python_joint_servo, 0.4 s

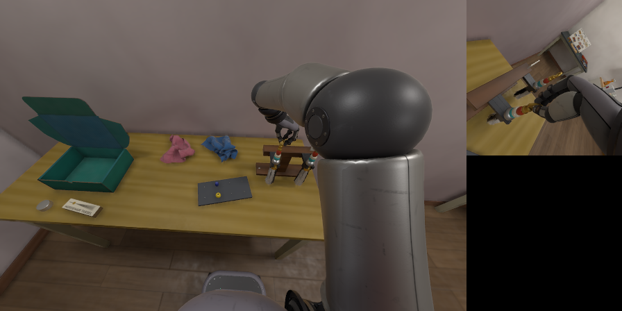R joints 143 -9 8 81 -36 -70 112, 544 -156 309, 0 1 -100, 9 -100 -1, 3, tips 12 31 104, 18 43 104, 3 50 105, -11 42 103. Torso joints 844. Base. Camera 129 3 694, 65 3 -76, 5 -100 0
arm.servo_j([2.502, -0.158, 0.137, 1.418, -0.634, -1.227, 1.953])
arm.gripper.move(0.003)
arm.move_thumb(0.012, 0.031, 0.104)
arm.move_index(0.018, 0.043, 0.104)
arm.move_middle(0.003, 0.050, 0.105)
arm.move_ring(-0.011, 0.042, 0.103)
torso.move(0.844)
base.move(0.000, 0.000, 0.000)

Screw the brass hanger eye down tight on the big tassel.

arm.servo_j([2.622, -0.068, 0.192, 1.625, -0.820, -0.966, 1.749])
arm.gripper.move(0.009)
arm.move_thumb(0.012, 0.028, 0.104)
arm.move_index(0.018, 0.047, 0.105)
arm.move_middle(0.003, 0.054, 0.105)
arm.move_ring(-0.010, 0.046, 0.103)
